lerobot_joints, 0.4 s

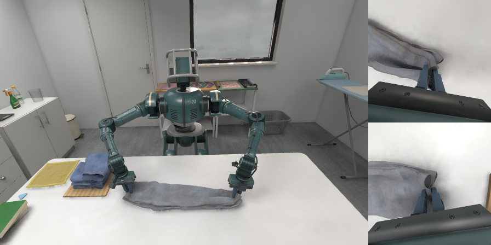R joints 76 54 -89 84 90 -75 -151, 506 -307 18, 0 13 -99, -1 -99 -13, 12. L joints 89 39 -106 69 104 -71 26, 562 257 34, -1 -15 -99, 0 99 -15, 10. Torso joints 295. Base. Camera 1217 28 803, -89 -2 -46, -1 100 -4
{"right_j1.pos": 76.5, "right_j2.pos": 53.8, "right_j3.pos": -89.3, "right_j4.pos": 83.9, "right_j5.pos": 89.9, "right_j6.pos": -75.2, "right_j7.pos": -150.5, "right_grip.pos": 11, "left_j1.pos": 88.9, "left_j2.pos": 39.2, "left_j3.pos": -105.9, "left_j4.pos": 68.5, "left_j5.pos": 104.0, "left_j6.pos": -70.9, "left_j7.pos": 26.1, "left_grip.pos": 9, "t1.pos": 294.7, "forward.pos": 0.0, "left.pos": 0.0, "turn_left.pos": 0.0}

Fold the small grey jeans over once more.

{"right_j1.pos": 76.1, "right_j2.pos": 53.6, "right_j3.pos": -89.5, "right_j4.pos": 83.6, "right_j5.pos": 89.9, "right_j6.pos": -75.1, "right_j7.pos": -150.6, "right_grip.pos": 8, "left_j1.pos": 93.6, "left_j2.pos": 37.0, "left_j3.pos": -105.7, "left_j4.pos": 70.4, "left_j5.pos": 102.2, "left_j6.pos": -76.7, "left_j7.pos": 31.3, "left_grip.pos": 7, "t1.pos": 294.6, "forward.pos": 0.0, "left.pos": -0.2, "turn_left.pos": 0.0}
